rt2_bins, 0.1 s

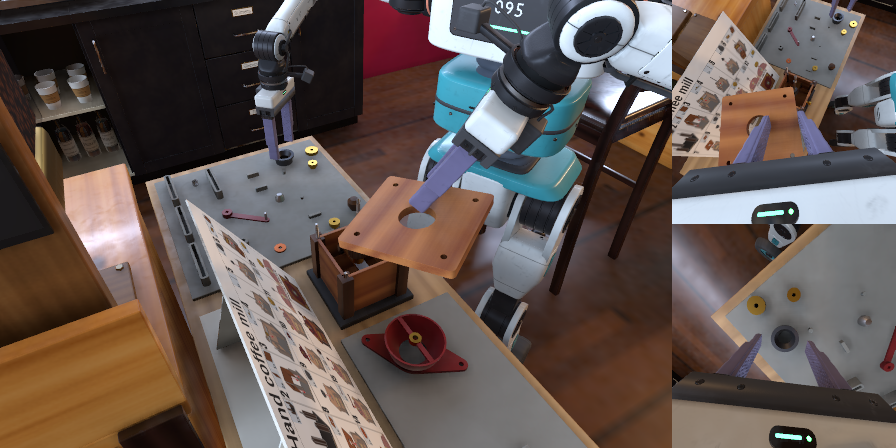R 242 -486 838, 0 -1 -100, 94 34 0, 82. L 496 68 1100, 5 -46 -89, -99 -14 2, 51. Base. Camera 933 272 1455, -57 -48 -66, -62 78 -3

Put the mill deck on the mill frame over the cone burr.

0 128 128 128 128 128 128 92 121 117 127 125 129 113 173 128 128 128
